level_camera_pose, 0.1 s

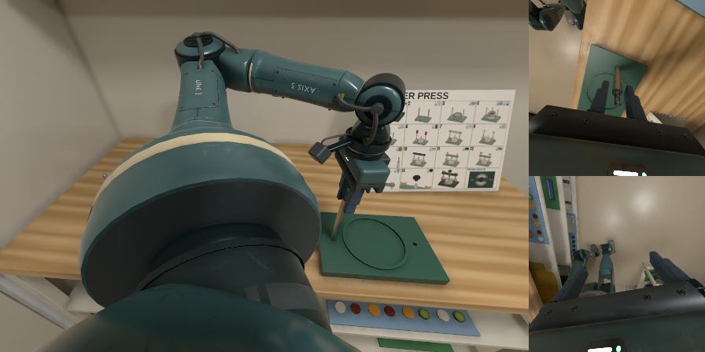R 350 220 -269, 0 100 0, 30 0 -95, 110. L 167 328 319, 0 100 0, -6 0 100, 29. Base. Head 72 39. Camera 483, 0 64 77, 100 0 0
R587555183500600500530500405110 L542582330500600500494500600029 B500500500 E500500

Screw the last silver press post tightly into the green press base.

L542572330500600500494500600029
